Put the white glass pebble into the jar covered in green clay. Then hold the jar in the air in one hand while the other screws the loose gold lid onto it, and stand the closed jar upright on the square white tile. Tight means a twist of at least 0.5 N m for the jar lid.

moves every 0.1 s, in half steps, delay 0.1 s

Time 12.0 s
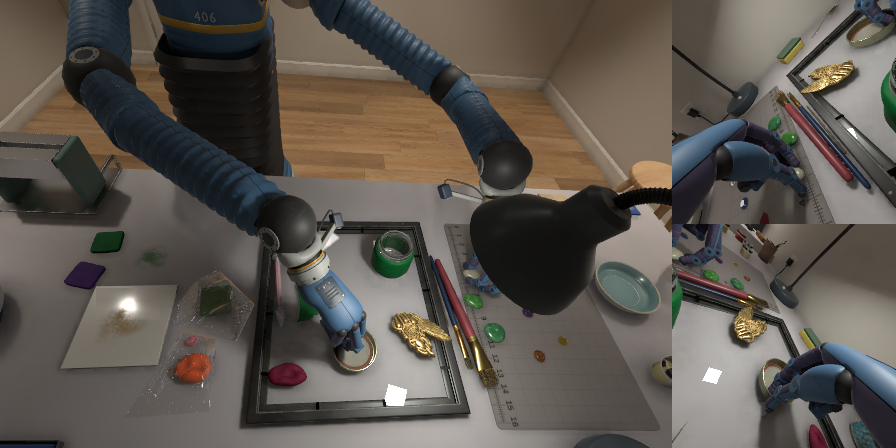C551 R515647305507599492568490427001t514533644i523548642m506549642r490535558e397588401 L584649339499600504481496598022t514478644i524446643m506437642r492469571e592620481

Lt502483500i498506497m500506498
Lt501485500r500500496
Lt501485500i499508497m500507498r500499496
Lt501484500
Lr500499497
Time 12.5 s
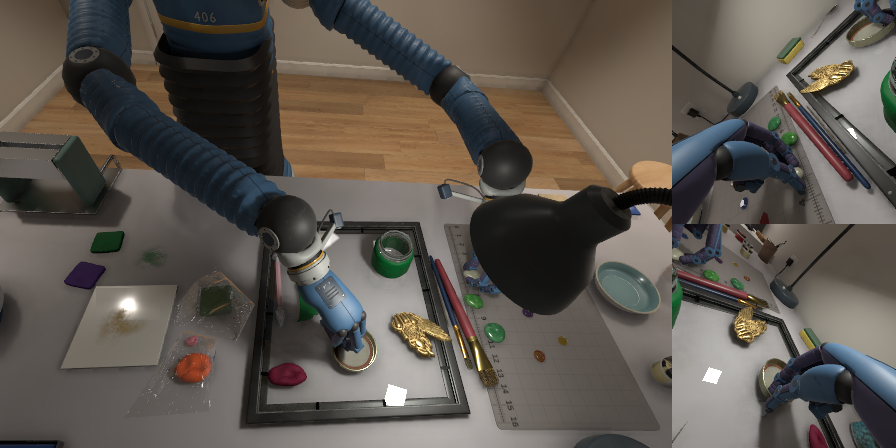C551 R515647305507599492568490427001t514533644i523548642m506549642r490535558e397588401 L584649339499600504481496598018t515475644i524446642m506438641r492468565e592620481

Li498508497m499508497r500499497
Lt501483499r500499497
Lr500499497
hold
Lr499498498
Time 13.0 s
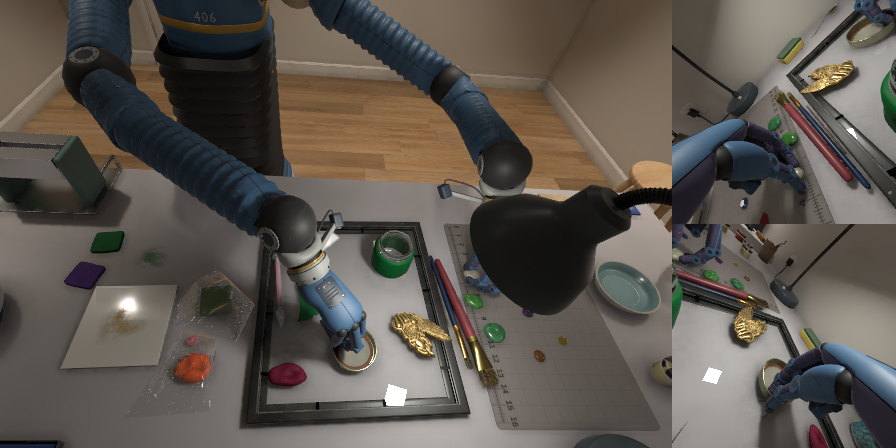C551 R515647305507599492568490427001t514533644i523548642m506549642r490535558e397588401 L584649339499600504481496598017t514475644i524447642m506438642r491466560e592620481

R495496502 L496496500
Rt501516498i499491496m500494497r500501500
hold
hold
hold
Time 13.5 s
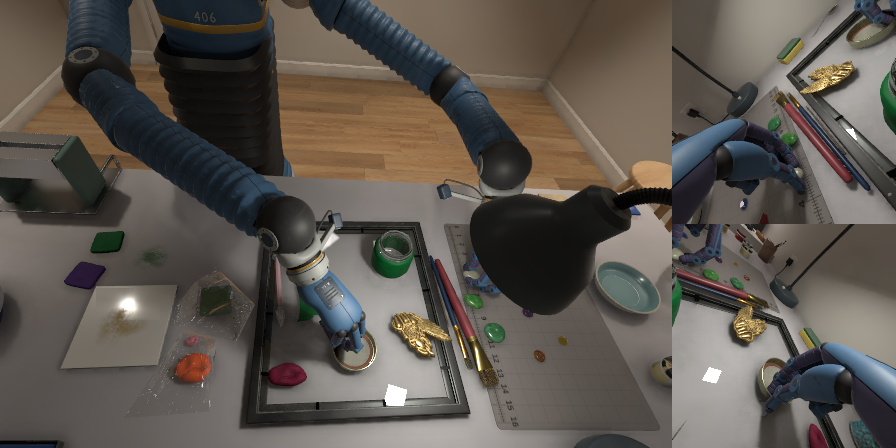C551 R515647305507599492568490427001t514532644i524547642m507549642r490536558e396589401 L584649339499600504481496598017t514475644i524447642m506438642r491464558e592620480

R496482503 L497482501
R496464505501500498500 L496464503
R493440510500500496500 L494438504
R486424515499502493500 L487422505500496500500e501478480
R471416533498508486500 L469414505500492500500
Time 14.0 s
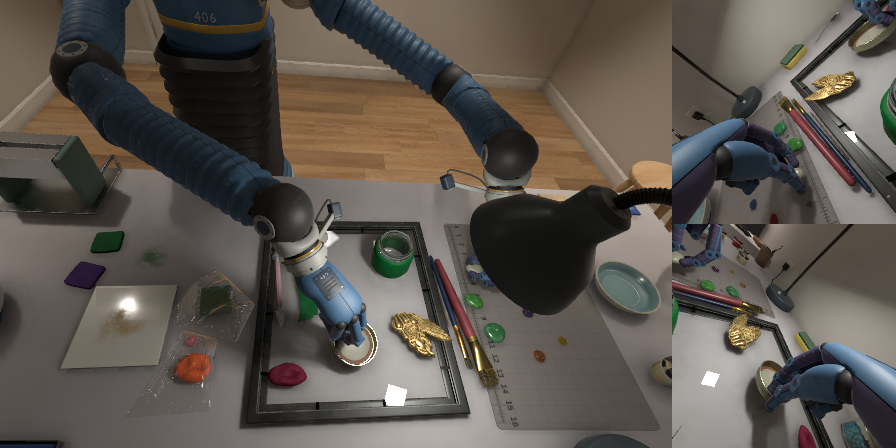C551 R514639305509599492567488427000t514533644i524547642m507550642r490536558e393585399 L583640339499600504481496598017t514475644i524447642m506438642r491464558e593618479

R454416549496510476500 L452420508498486499500
R437422565497510465500t503516499m499492496e356508477 L435434511498482499500
R430426575499506457500 L429444510498478499500
R424430579500502453500 L424458510501478498500
R425428577501496452500 L426468511500478500500
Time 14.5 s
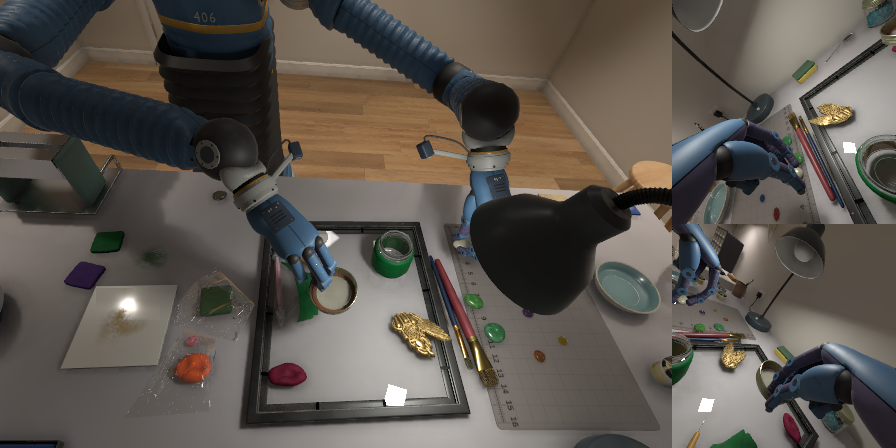C551 R502618320535593487556468423000t515533644i525547642m507549642r490536558e359583394 L569623341499600502466498594017t514475644i524447642m506438642r491464558e592615474

R425428572504490451500 L430480511498480499500
R424430570507486450500 L433486510498480499500
R424432565507482448500 L436494509500480500500
R426434562509478449500 L437500510500482500500
R431438555510478452500 L442506510501484498500
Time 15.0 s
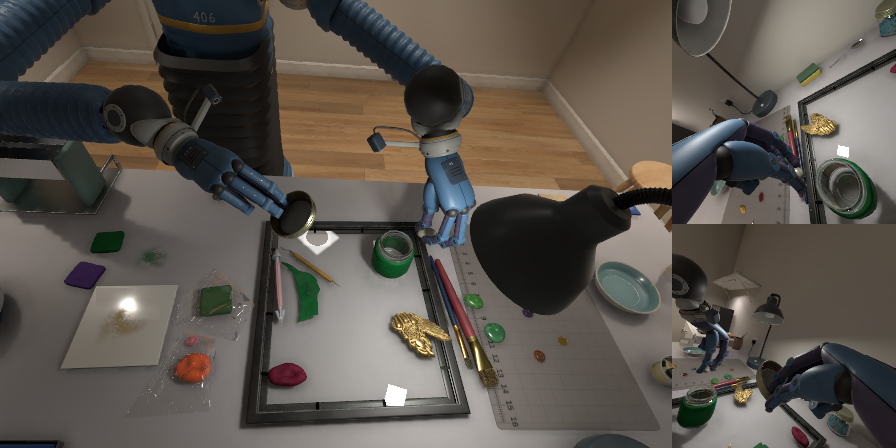C551 R484599339573569496545448427000t515533644i525547642m507549642r490536558e324598399 L551620343499600501449499586017t514475644i524447642m506438642r491464558e587618466

R441444549510478456500 L452506508501486498500
R456458536508482466500 L464506505500490500500
R472470522506488478500 L478502505498494499500
R487486514503494488500 L488502503
Li499507498m500509497
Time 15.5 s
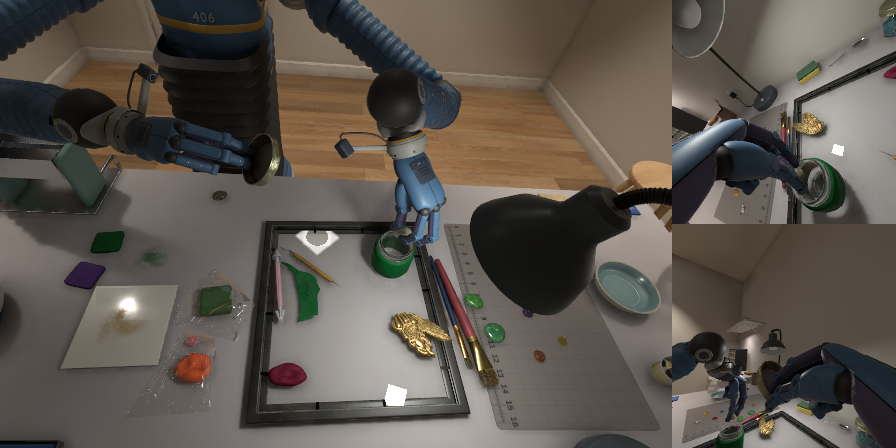C551 R473587348589545512539441429000t515533644i525547642m507549642r490536558e305595405 L541622344500600500441500581017t514475644i524447642m506438642r491464558e582622462

L497496501502500501500
hold
hold
R499496506 L498502504e502498501
L498508504
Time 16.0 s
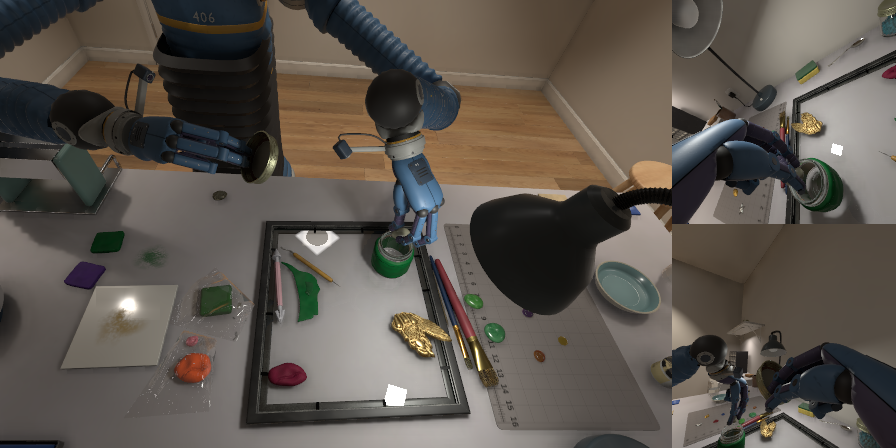C551 R473587348589544512538441429000t515533644i525547642m507549642r490536558e304594405 L541623344499600501441499581017t514475644i524447642m506438642r491464558e582622461

L500514504498500499500
L501520503
L499518502
L498512504t501487500i498506498m500507497
Lt500496500i499502499m500502499
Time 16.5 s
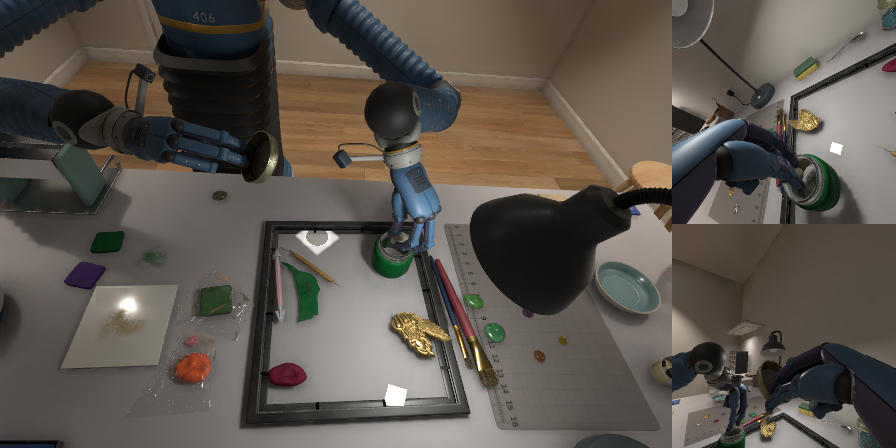C551 R473587349589544512539441429000t515533644i525547642m507549642r490536558e304594405 L541628345500600500441500581017t514475644i524447642m506438642r491464558e583623464

Lt500501500i500499500m500499500
hold
Lt500501500i500499500m500499500
Rt504516499
Lt500503500i500497500m500497500
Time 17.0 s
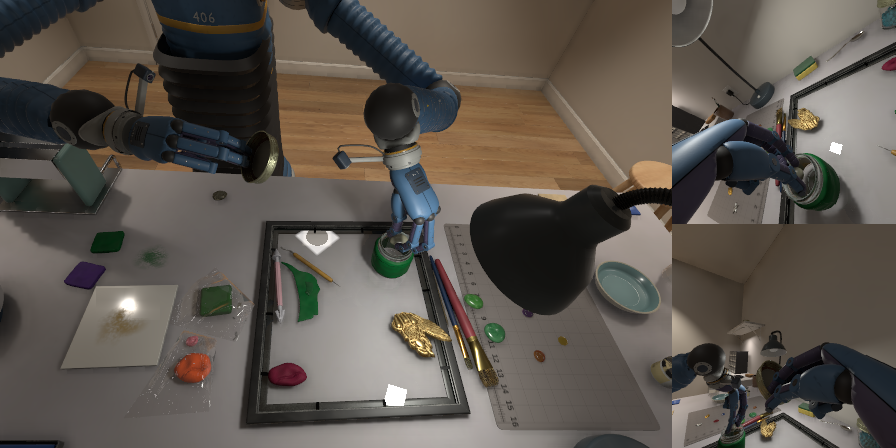C551 R473587349589544512539441429000t515533644i525547642m507549642r490536558e304594405 L541628345500600500441500581021t514477644i524445643m506436642r491464558e583624464

Li500495500r500502503
Li500493500m500499500r500502506
Lt501501500m501501500r501502507
Lm501502500r501501507
Lm500503500r500502506
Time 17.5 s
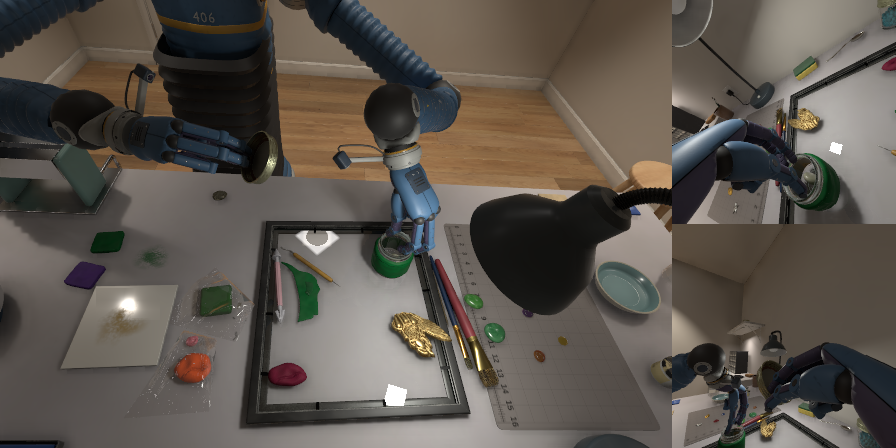C551 R473587349589544512539441429000t515533644i525547642m507549642r490536558e304594405 L541628345500600500441500581028t515479644i524437643m506435642r491467565e583624464

Lm500502500
Lr500501502
hold
hold
L497486501t500501500
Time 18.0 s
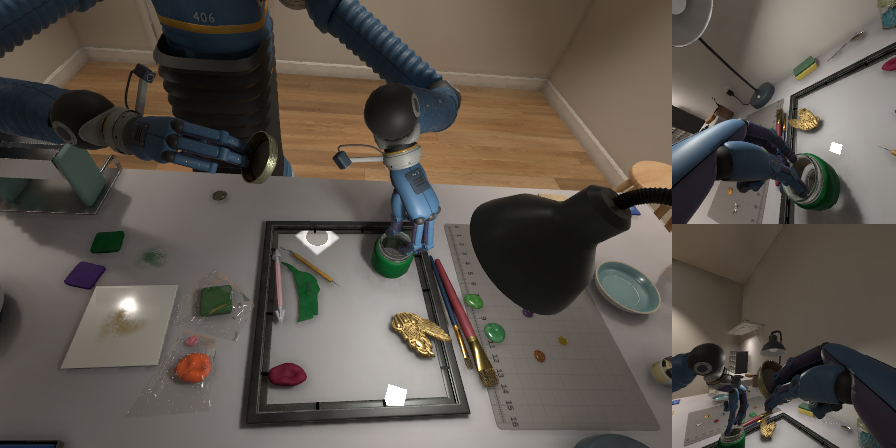C551 R473587349589544512539441429000t515533644i525547642m507549642r490536558e304594405 L541628345500600500441500581027t515479644i524437643m506437642r491469570e583624464

L497472501t500503500i500498500m500497500
R500496504501498498500 L491456500497498510500
R500498504500498496500 L483446503495496520500t500501500i500499500m500499500
R503498504501498494500e502430492 L473444505492496534500t500503500i500497500m500497500
R500504504501498494500e507408490 L464450505492496545500t500507500i500493500m500494500
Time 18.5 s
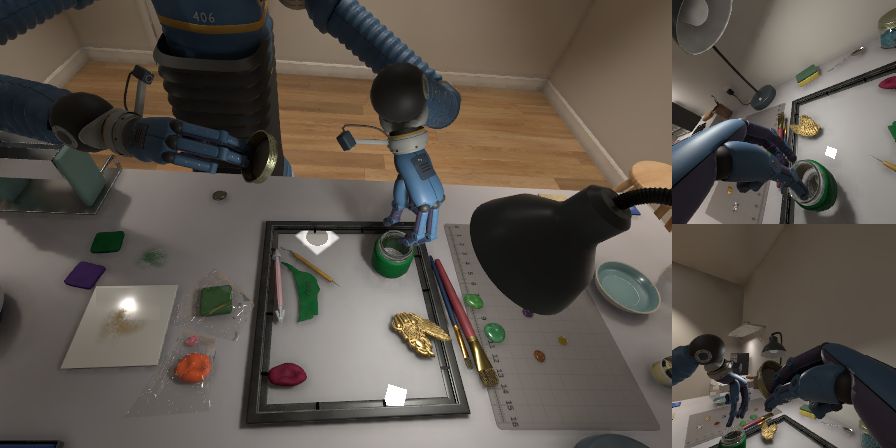C551 R473587348590542513538440430000t515533644i525547642m507549642r490536558e304588405 L539619345490599497440496580032t515482644i524435643m506435642r491469570e582623462

R497498501500498491500t502516498i497491496m499494497e505414494 L460454505492492549500t500510500i500490500m500491500
R496500498500498491500 L457456506493490552500t500511499i500490500m500490500
R500502500502498492500 L455458505493490552500t500511499i500490500m500490500
R500502500502498492500 L456462503494490553500t500511498i500490500m500490500
R500500500500498491500 L454466504496488554500t500510498i500490500m500490500
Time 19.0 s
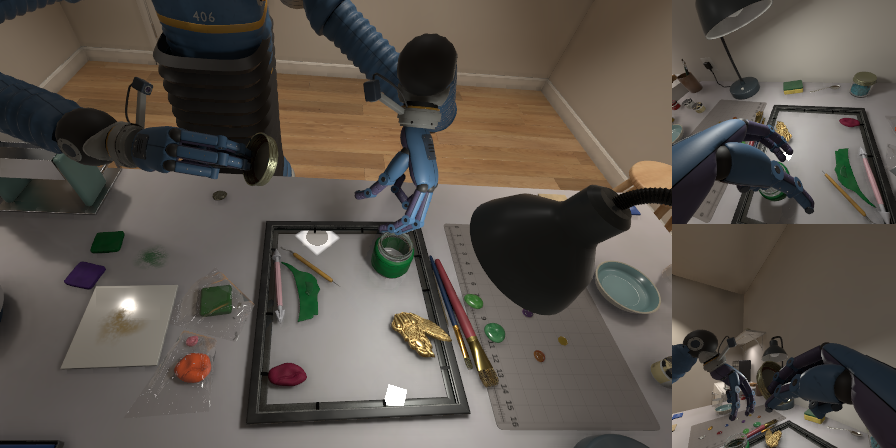C551 R473588348593535515535438430001t515533644i524547642m506549642r490536558e304574403 L526608345447584488441474576063t515498644i524420643m507420642r491469570e577631461

R499498502499498493500 L454466504497486552500t500510498i500490500m500489500
R501500503502498492500 L453468506495486551500t500509502i500489500m500489500
R500500500500498491500 L451470505497486552500t500510500i500490500m500490500
R500500500500496491500 L448474506497484552500
R498500499500498491500 L448474506498482550500t500507497
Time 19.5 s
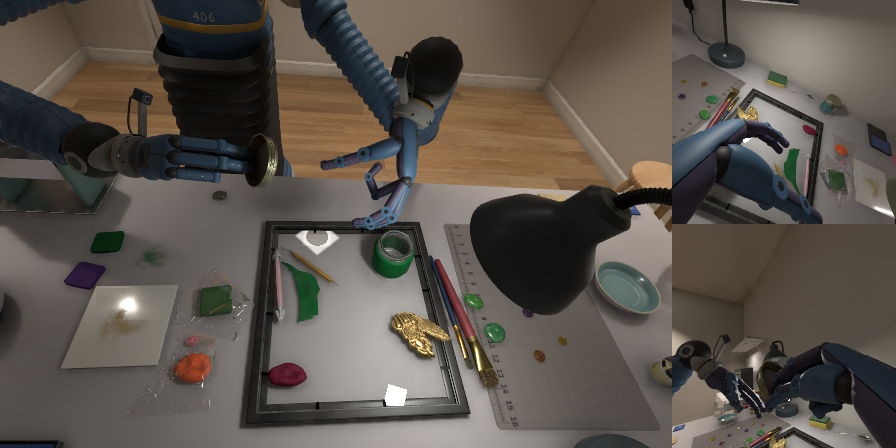C551 R473588347594528517532436430001t515533644i524547642m506549642r490536558e306575403 L513599345419554478449451571092t515511644i524404643m507404642r491469570e566646460

R500500500502498492500 L448476506498482550500
R500502500501498494500 L446478505498480550500
R500500500499498493500 L444480506498480550500t500499499
R498500499500498491500 L444480506498478550500
R498500499502498492500 L446482507500478547500t500499500
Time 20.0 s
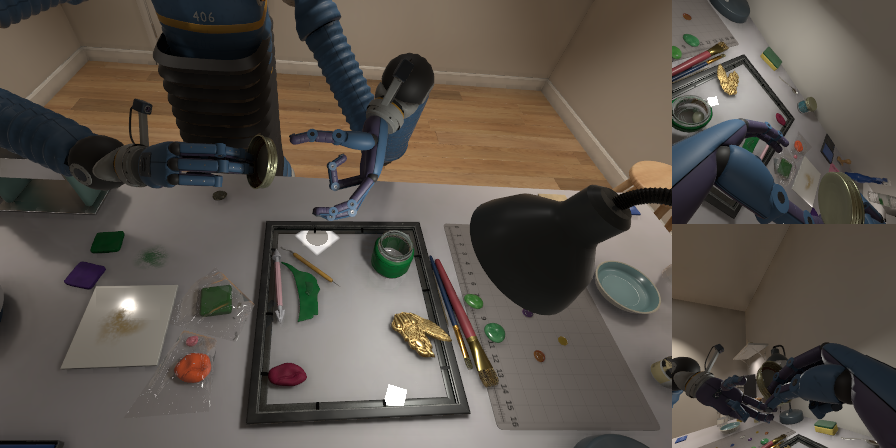C551 R474589347596521519529434431001t515533644i524547642m506549642r490536558e307577402 L498591345409508460466430563100t515516641i524402643m507401642r491469570e548663460

R498498499501498494500 L450482507498480541500
R500498500 L462486506498486532500
R501498503499500497500 L476490504498490521500
L488494503
R499496502
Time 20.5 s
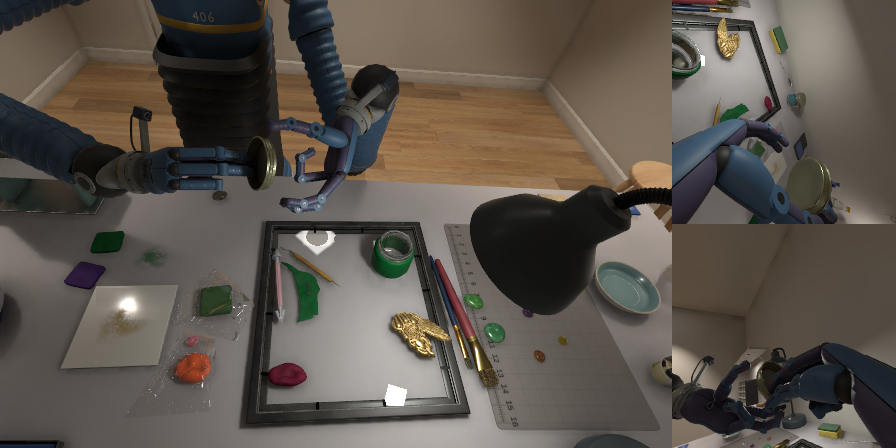C551 R474590346596517521527433431001t515533644i524547642m506549642r490536558e309579402 L489587345417482448479423560100t515516641i524402643m507401642r491469570e528676461

L496496503500500500500
hold
hold
L494494499498500499500
L488490497498498499500
L478486494496496498500
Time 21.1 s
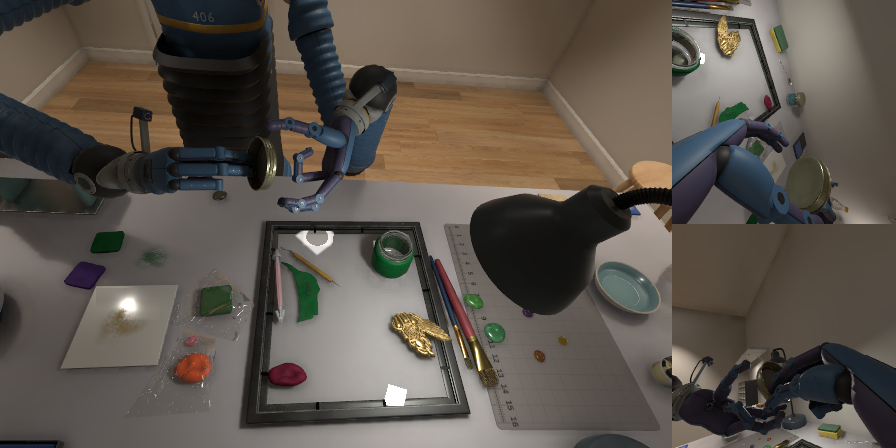C551 R474590346596517520526433431001t515533644i524547642m506549642r490536558e309579402 L488587345417481447479423560100t515516641i524402643m507401642r491469570e527677461

L472484493496496500500
L469482490494496499500
L469482490495496497500
L475486492496496498500
L484488497t500498500m500502500
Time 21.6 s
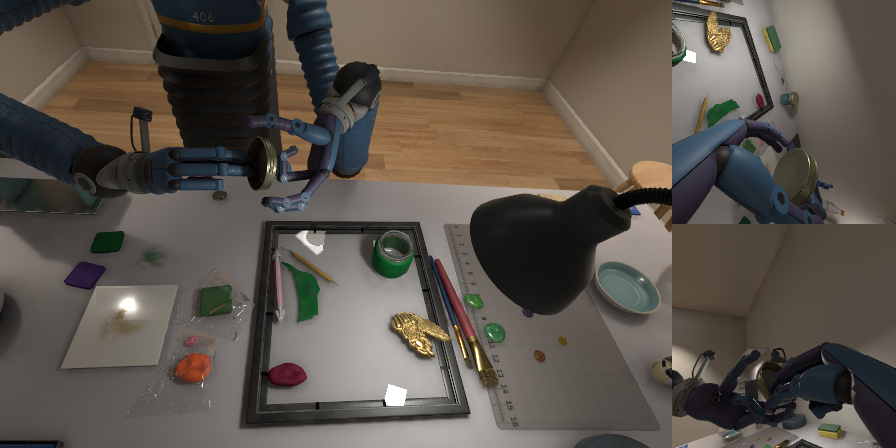C551 R474590346596517520526433431001t515533644i524547642m506549642r490536558e309579402 L482584343419480445477425562100t515516641i524402643m507401642r491469570e523676458

L491492500t500496502i500503500m500505500
Lt500495502
Li500503500m500505500
Lt500496499i500504500m500505500
Lt500495499m500505500
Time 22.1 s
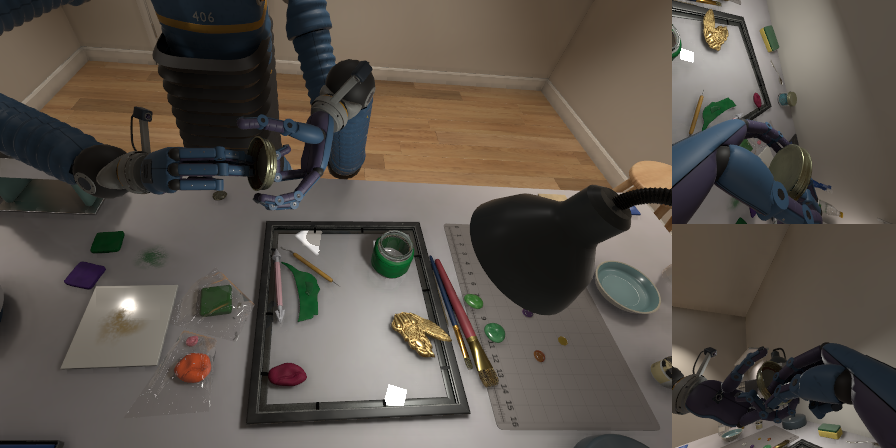C551 R474590346596517520526433431001t515533644i524547642m506549642r490536558e309579402 L480583341419480444475426563091t515511643i524405643m507407642r491469570e521676457

Li500504500m500505500
Lt500499499i500504500m500505500
Li500504499m500500499
Lt500500499i500504500
R498496504 Lt500497501i500500499m500502499
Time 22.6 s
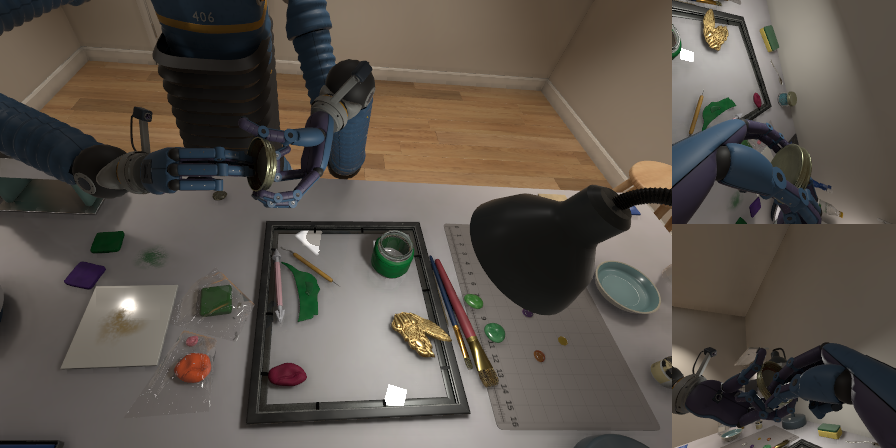C551 R474590346596517520526433431001t515533644i524548643m506549642r490536558e309579402 L480583341419480444476426563086t515511641i524410643m506411643r491469570e521676457

Rt503516499i497490495 L497496501498500499500t500490503i499504500m500507499r500500499
Lt500482505i499507500m500510499r500500496
Lt500478505i499511499m500512498
Li499511499m500512498r500500496
Lm500513498r500499496
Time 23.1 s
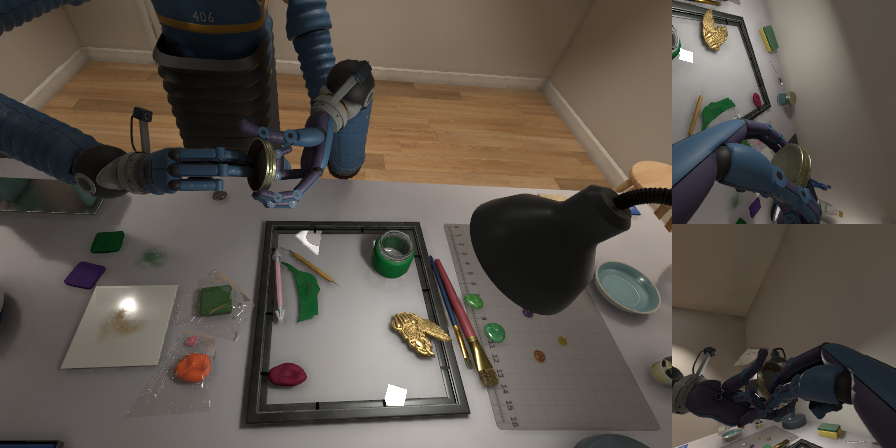C551 R474590346596517520526433431000t515533644i524548642m506549642r490536558e309579402 L480583341419480445475426563082t515508642i524411642m506411642r491469567e521676457

hold
Lt499482504r500499497
Lr500499497
hold
Lt499483503r500499497
hold
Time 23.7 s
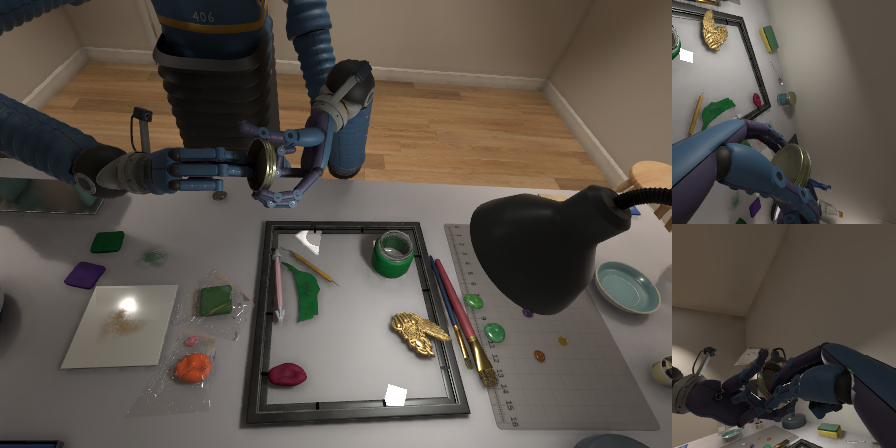C551 R474590346596517520527433431000t515533644i524548642m506549642r490536558e309579402 L480583341419480445475426563081t515507643i523412642m506411642r491467560e521676457

Rt502508500i498495498m500497499 Lr500498498
Rt500501500i500500501m500499500
Rt500499500i500501500m500501500
hold
Rt501500500i500501499m500501499
Rt501499500i500501499m500502499
Rt501495501i500505500m500505500r500500501
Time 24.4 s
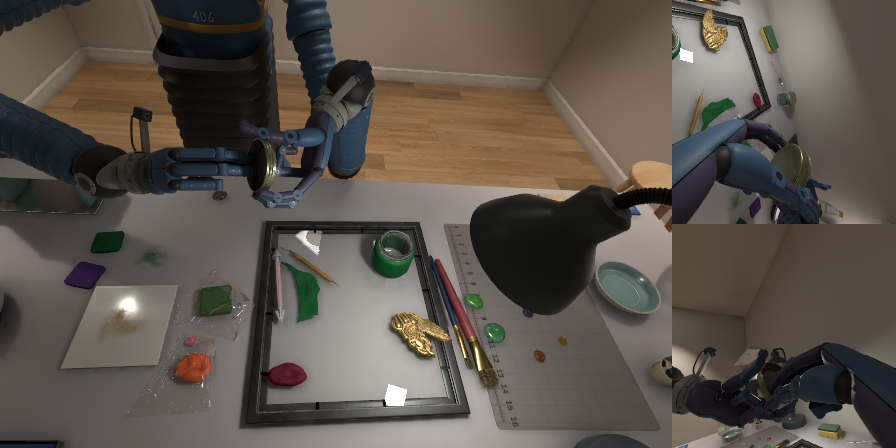C551 R474590346596517520526433431004t514530644i524550643m506551642r490536558e309579402 L480583341419480445475426563082t514508642i523412642m506411642r491465558e521676457

Rt500494501i500509500m500505501r500498506
Rt500496500i500506500r501496508
Rt500500499m500502500r501497508 Lt500484503
R494494499t500497500i500503500m500505500r500498506
R487492496t500493500i500507500m500508500
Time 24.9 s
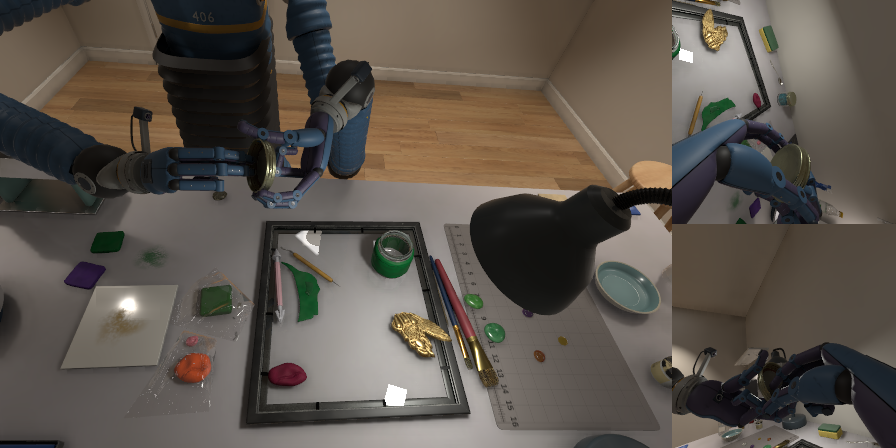C551 R474590346596517521526433431016t515525644i524557642m506557642r491532567e309579402 L480583341419480445475426563082t514508642i523411642m506411642r491465558e521676457

R476488490t500490500i500509500m500510500r500500502 L501496503501500498500
R468486482501498498500t500489500i500510500m500510500 L504496502501500494500
R475492479503496499500t500489499i500510500m500510500 L513498502503502484500
R492504480504494500500t500489499i500510500m500510500 L524502501507506472500
R514514485504494500500t500489499i500510500m500510500 L535502501509508462500t501484504
